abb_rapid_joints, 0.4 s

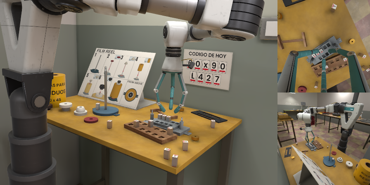R joints 78 50 -88 103 -100 86 23, 475 -183 877, -1 -1 -100, -87 -50 2, 38, tips 0 -26 199, 22 13 199, -22 13 199. Torso joints 379. Base. Camera -329 -737 1162, 73 65 -23, 67 -74 3
MoveAbsJ [78.5,50.5,-87.5,103.3,-99.8,85.7,23.3], vmax, fine, tool0;
g_MoveTo 38.5;
Set_thumb [0.0,-26.0,199.1];
Set_index [22.0,12.7,199.3];
Set_middle [-22.0,13.0,199.4];
Set_torso [379.0];
Set_base [0.0,0.0,0.0];

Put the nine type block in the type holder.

MoveAbsJ [76.6,67.2,-85.5,115.6,-99.2,84.6,43.6], vmax, fine, tool0;
g_MoveTo 41.5;
Set_thumb [0.0,-27.4,199.1];
Set_index [22.7,13.3,199.2];
Set_middle [-22.7,13.3,199.3];
Set_base [0.0,0.1,0.0];
